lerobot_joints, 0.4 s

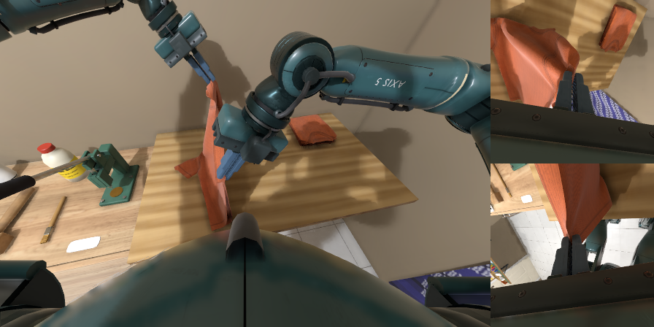R joints 96 29 -80 122 -74 67 -98, 304 39 1026, -11 50 -86, 17 -84 -52, 3. L joints 115 31 -104 70 -50 73 -131, 570 96 1099, 11 -50 -86, 18 -84 51, 4. Torso joints 350. Base. Head 0 49. Camera 108 0 1275, 66 0 -75, 0 -100 0
{"right_j1.pos": 96.2, "right_j2.pos": 29.2, "right_j3.pos": -80.1, "right_j4.pos": 122.0, "right_j5.pos": -74.1, "right_j6.pos": 67.2, "right_j7.pos": -98.0, "right_grip.pos": 3, "left_j1.pos": 114.9, "left_j2.pos": 30.6, "left_j3.pos": -104.0, "left_j4.pos": 70.5, "left_j5.pos": -49.9, "left_j6.pos": 72.8, "left_j7.pos": -131.3, "left_grip.pos": 4, "t1.pos": 350.3, "forward.pos": 0.0, "left.pos": 0.0, "turn_left.pos": 0.0, "pan.pos": -0.1, "tilt.pos": 48.7}

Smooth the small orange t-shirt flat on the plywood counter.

{"right_j1.pos": 96.0, "right_j2.pos": 33.0, "right_j3.pos": -83.6, "right_j4.pos": 123.9, "right_j5.pos": -75.4, "right_j6.pos": 68.7, "right_j7.pos": -100.6, "right_grip.pos": 0, "left_j1.pos": 112.0, "left_j2.pos": 27.2, "left_j3.pos": -104.1, "left_j4.pos": 70.3, "left_j5.pos": -51.0, "left_j6.pos": 68.0, "left_j7.pos": -130.0, "left_grip.pos": 5, "t1.pos": 349.9, "forward.pos": -0.1, "left.pos": 0.2, "turn_left.pos": 0.0, "pan.pos": -0.1, "tilt.pos": 48.7}
